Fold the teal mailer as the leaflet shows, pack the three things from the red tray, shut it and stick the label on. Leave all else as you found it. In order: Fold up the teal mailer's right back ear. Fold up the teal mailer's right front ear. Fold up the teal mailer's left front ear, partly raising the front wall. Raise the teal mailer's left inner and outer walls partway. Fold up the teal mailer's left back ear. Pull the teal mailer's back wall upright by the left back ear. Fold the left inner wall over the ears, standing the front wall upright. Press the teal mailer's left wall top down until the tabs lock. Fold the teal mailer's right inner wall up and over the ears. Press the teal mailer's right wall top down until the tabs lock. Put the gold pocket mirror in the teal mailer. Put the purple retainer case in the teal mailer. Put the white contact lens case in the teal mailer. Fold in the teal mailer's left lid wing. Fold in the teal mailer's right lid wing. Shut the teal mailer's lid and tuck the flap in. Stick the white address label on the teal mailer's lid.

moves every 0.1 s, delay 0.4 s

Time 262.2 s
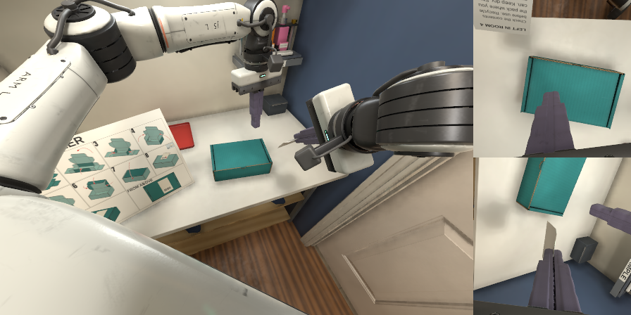C549 R534572333496570572469431565000e601505258 L511583364504600497409502458000e446520326 E521549

R470541526506502508500e478585507
R481546517e481576496 L501500500501500501500
R492530509502500501500e489545493
R498511503
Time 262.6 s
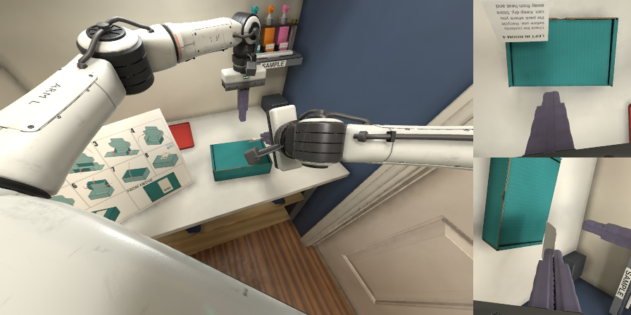C549 R515586348488562578485421560000e592540272 L504591378501600499405500470000e449525326 E521549

hold
hold
L500500500
hold
